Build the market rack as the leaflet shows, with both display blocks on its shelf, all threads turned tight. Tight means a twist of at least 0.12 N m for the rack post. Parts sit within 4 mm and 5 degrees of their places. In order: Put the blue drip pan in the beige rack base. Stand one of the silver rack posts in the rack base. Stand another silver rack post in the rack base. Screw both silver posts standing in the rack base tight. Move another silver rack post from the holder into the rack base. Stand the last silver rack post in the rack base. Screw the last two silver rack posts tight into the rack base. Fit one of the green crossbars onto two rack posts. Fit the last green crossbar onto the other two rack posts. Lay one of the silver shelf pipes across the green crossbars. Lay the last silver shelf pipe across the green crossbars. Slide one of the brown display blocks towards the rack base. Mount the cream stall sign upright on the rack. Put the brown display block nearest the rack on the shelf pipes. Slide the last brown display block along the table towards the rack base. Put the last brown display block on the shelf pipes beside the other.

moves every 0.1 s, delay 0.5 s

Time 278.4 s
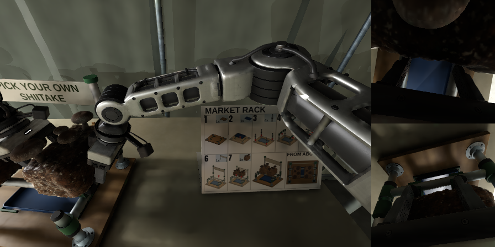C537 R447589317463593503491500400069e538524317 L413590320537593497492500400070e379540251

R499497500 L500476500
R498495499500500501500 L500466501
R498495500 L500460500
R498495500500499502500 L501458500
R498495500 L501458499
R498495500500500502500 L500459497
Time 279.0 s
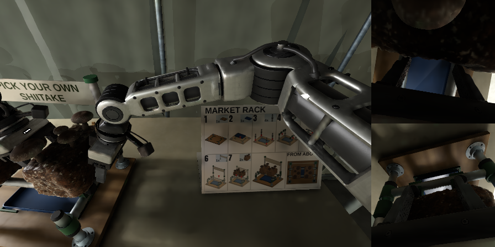C537 R447589317463593503491500400069e538524316 L413586320536593497492500400070e379539251

R497495500 L499461492
R495496500 L498465484
R491497500e493498498 L498470477
R486498500e489499497 L497476475
R483499502e485501496 L498482478
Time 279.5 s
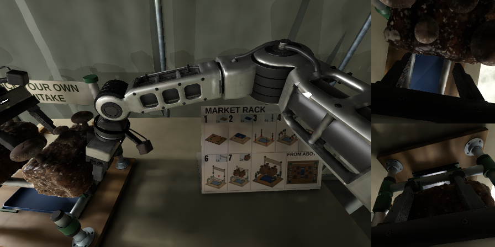C537 R446586317461592503491499400069e539523316 L413565320536593497492500400070e380531253

R482500502e483501495 L499490487
R481501502500500501500
R481500502
R481500501
R483500501
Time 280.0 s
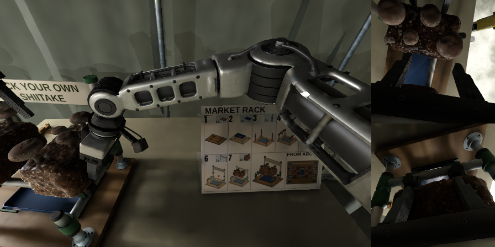C537 R442585317460592503491499400069e534523315 L412549310536593497492500400070e377527247

R485500501
R489500501
R492500500
hold
R498500500
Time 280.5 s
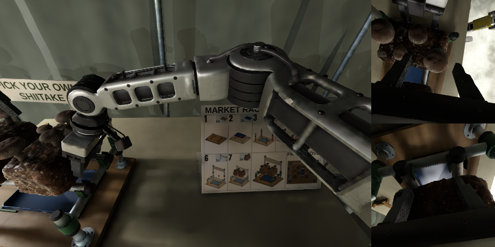C537 R433585318460592503491499400069e525525313 L412546308536593497492500400070e377526246

R499500501
hold
R500500500 L500500498
R503497500 L504500489502501499500
R506491500 L509500477503500499500
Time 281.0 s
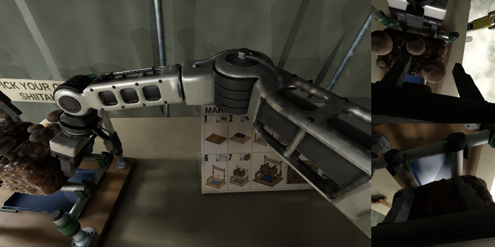C537 R429585318460592503491499400069e522526311 L412547308536593497492500400070e377526246

R508481499 L512501465504500499500e489502465
R506472499 L513501457503500499500
R503465500 L512501452502500499500
R502461499 L511502450
R508463496e508477497 L509501450498500500500
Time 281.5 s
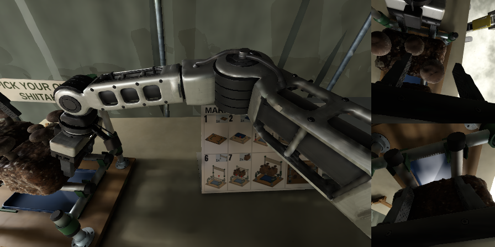C537 R430584319460591503491499400069e524525312 L413547305537593498491502400070e375527241

R516468491e515479500 L508499451496500501500
R527479484e526483504 L506498458496500501500
R534489479e533485505 L505497467496500500500
R534498479 L503498481497501500500
R528503483 L501499493
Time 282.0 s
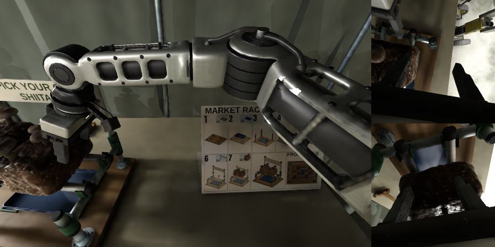C537 R433565318460591503491499400069e527515311 L420548278537593502492505400070e372530220

R516504490
hold
hold
R500500500
L499501501500498500482
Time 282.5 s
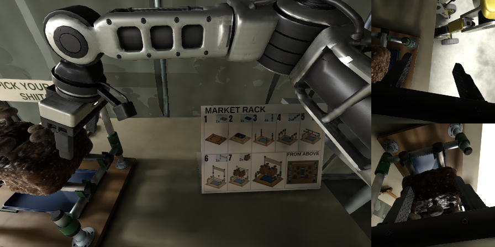C537 R447559309459591503491500400069e542509313 L422547264536593497491501400070e372531210

L497505506500491499500
L495510512500483499500
L493516517500475498500
L492519521500469498500
L490520522501466498500
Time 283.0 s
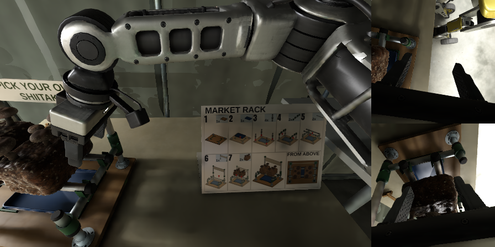C537 R450560307460591503491499400069e544508313 L422547264536593497491500400070e372531210

L490520523501466498500
L489521522502466498500
L489522522502467498500
L489522521502466498500
L490522521502466499500
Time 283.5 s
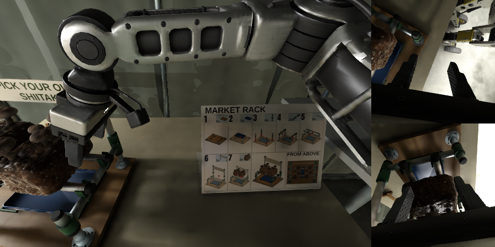C537 R450560307460591503491499400069e544508313 L419554272537592512532500405052e373533204

L491523520502467499500
L492523517503468499500
L493520513503471499500
L495516509502477500500
L497509505501487500500
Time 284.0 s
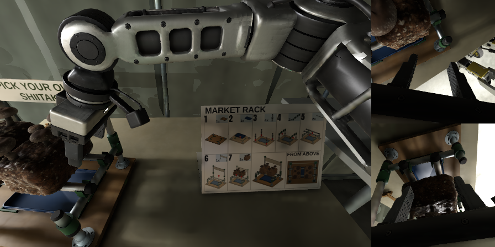C537 R450560307460591503491499400069e543508313 L413566284525590535582500443052e374533199

L499503502
R500500500
L500500500
hold
L501503503
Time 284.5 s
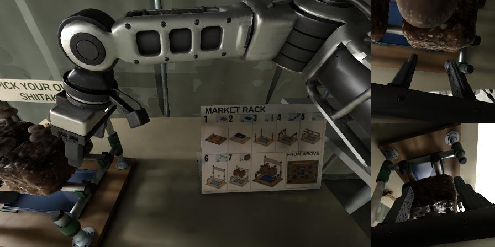C537 R450560307460591503491499400069e543508313 L409576291505588546599500489052e373534202

L501507506
L502510508500499500500
L502510508
L502506508
L501503507
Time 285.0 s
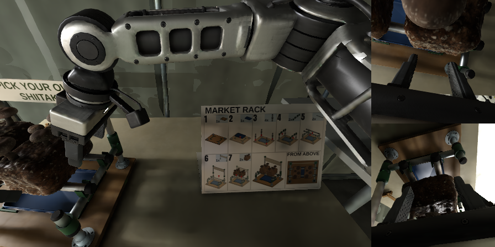C537 R450560307460591503491499400069e543509314 L409577292505588547599500490052e373534203

L500502505
L500501505
L501500505
hold
L500499503501500500500
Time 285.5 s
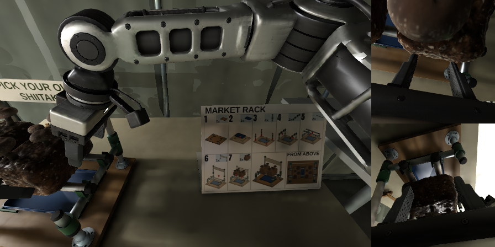C537 R450560307460591503491499400069e543509313 L410581296504588547600500491052e372535208

L500499502
hold
hold
L499499496
L499496490500500500540
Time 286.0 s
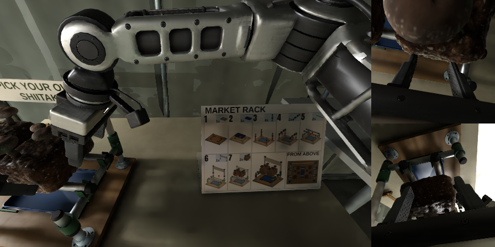C537 R450560307460591503491499400069e543509314 L410581297504588547600500491052e372535209

L498490486500500500540
L496481487499500500540
L495468494497500500525
L494458502496500500500
L494453513494501500500e496495535
Re500498499 L496453521492501501500e496489551
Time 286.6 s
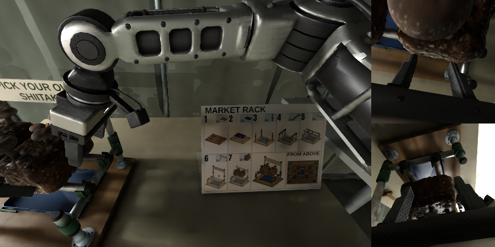C537 R450560307460591503491499400069e544509313 L410580294504588547600500491070e373534205

L500457530490500501500
L503464536489500501500
L508477541488500501500
L512490543489500502500
L512501538490500502500
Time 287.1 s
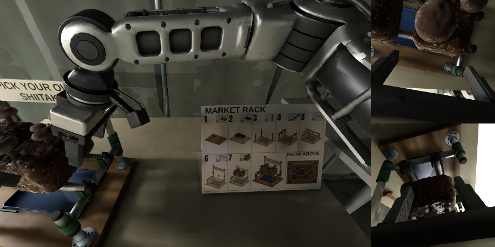C537 R450560307460591503491499400069e544509314 L407561296505591540600499490110e371532216

L510507529492500502500
L506507516496500501500
hold
hold
hold
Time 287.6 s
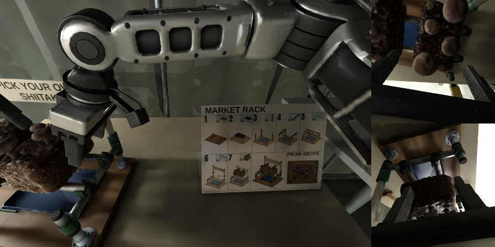C537 R450560307460591503491499400069e543508313 L411547316503598520600499490110e379524249

L500505500500500500500
L499510499
L499517498
L499522499
L499526500
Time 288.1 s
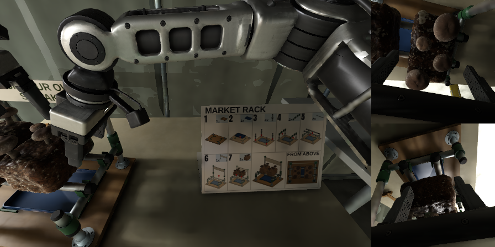C537 R450560307460591503491499400069e543508313 L413549321501599515600500490110e381523254

L500528500
L500527500
L500524500
L500519500
L500513500
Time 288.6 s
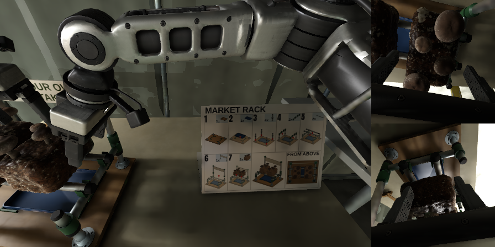C537 R450560307460591503491499400069e544508313 L412557321501599515600500490110e380527252

L500506500
L500502499
hold
L500500500
L500500500499500500497
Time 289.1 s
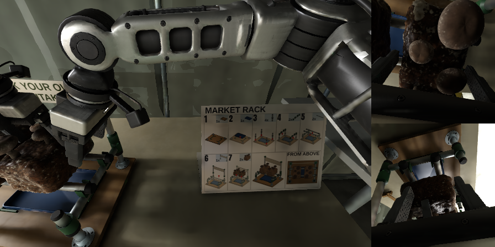C537 R450560307460591503491499400069e544508313 L412569321501599515600500490110e379532251

hold
L500500500500500500500
L500500500500500500497
hold
hold
